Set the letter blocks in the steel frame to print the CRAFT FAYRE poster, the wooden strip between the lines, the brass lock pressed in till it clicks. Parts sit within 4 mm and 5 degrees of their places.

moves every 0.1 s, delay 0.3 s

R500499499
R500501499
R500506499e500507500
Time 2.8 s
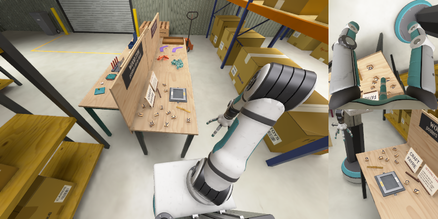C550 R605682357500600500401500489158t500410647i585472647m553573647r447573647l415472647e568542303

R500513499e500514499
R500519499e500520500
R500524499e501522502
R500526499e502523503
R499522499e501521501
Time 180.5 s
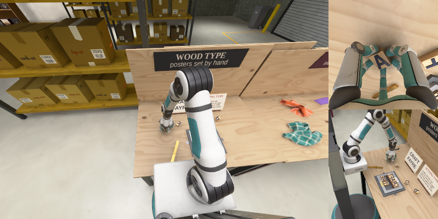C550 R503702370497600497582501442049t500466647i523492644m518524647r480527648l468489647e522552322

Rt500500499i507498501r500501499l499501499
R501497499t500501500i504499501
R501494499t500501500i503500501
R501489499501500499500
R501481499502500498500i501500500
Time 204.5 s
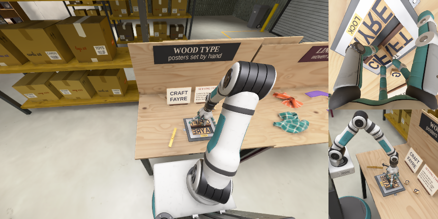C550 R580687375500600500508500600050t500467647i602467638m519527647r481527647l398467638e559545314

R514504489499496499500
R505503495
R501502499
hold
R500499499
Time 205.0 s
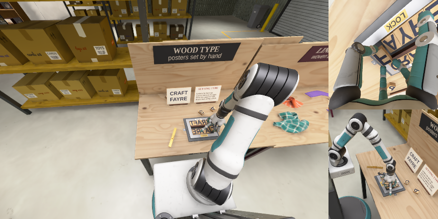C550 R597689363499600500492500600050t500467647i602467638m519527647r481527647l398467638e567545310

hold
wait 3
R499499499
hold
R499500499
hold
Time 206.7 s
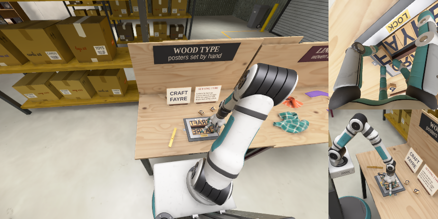C550 R597690363500600500492500600050t500467647i602467638m519527647r481527647l398467638e567545310

R499507499
R498504499
R499502498
R499502498
R500503499
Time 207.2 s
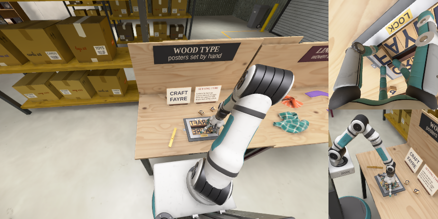C550 R596693363500600500492500600050t500467647i602467638m519527647r481527647l398467638e568547312

R500505499
R500505499
R500505499
hold
R500501499
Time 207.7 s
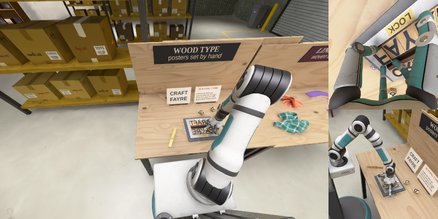C550 R596696363500600500492500600050t500467647i602467638m519527647r481527647l398467638e568548314

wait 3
R500498499t500502499m498499499r501498499
Rt500501500m500499500r500500501
Rt500499500m501500500r500501500
R500498499t500499500m501501500r500501500
R500495499t500499500r499501500
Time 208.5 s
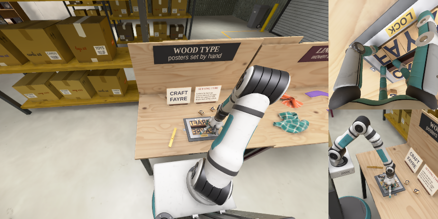C550 R596697363500600500492500600050t500467647i602467638m519527647r480527647l398467638e569549314

R500490499t500499500m501502500r499501500
R500484499t500498500i502499499r498502500l498499499
R500482499i506498495l494498495
R499486499i508497494m500501499r500501499l492497494
R499493499i507498494m500500499r500500499l493497494
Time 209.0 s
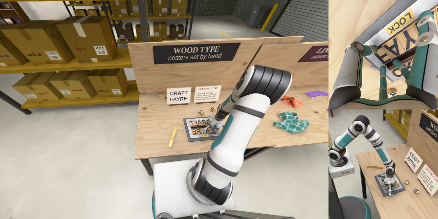C550 R596695363500600500492500600054t500465647i602467638m521528647r480528647l398467638e568548313

R500497499t500500499i505498495l495498495
Ri503499497l497499497
hold
Rl496499496
Rl496499496
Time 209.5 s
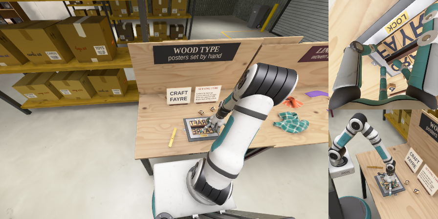C550 R596689363500600500492500600056t500464647i610464631m521529646r479529647l389464631e566545310

Rt500493503m505506503r496506503
Rt500478505m515520505r485520505
Rt500461503m524533503r476533503
Rt500458498m524534498r476534498
Rt500468496m519526495r481526495
Rt500483496
Rt500492498m505507498
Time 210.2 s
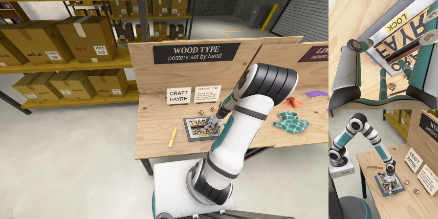C550 R596689363500600500492500600099t500443651i613463629m534546652r466546652l390464632e566545310

Rt500497499m502503499
Rt500499500
R499499499t500508500m498498500r501498500l497499497
R496499498501501500500t500512500m496495500r504495500
R491499497501503500500t500511500m495493500r505493500
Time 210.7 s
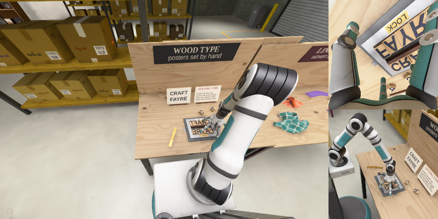C550 R596689363500600500492500600158t500410647i613463629m553573647r448572647l390464632e566545310

R484499496500505500500t500509500m494492500r506492500
R476499495500506500500t500506500m494491500r506492500
R470500494500507500500t500505500m494491500r506492500
R468500493500509501500t500504499m494491499r506492499
R467499493500509501500t500505500m494491500r506492500
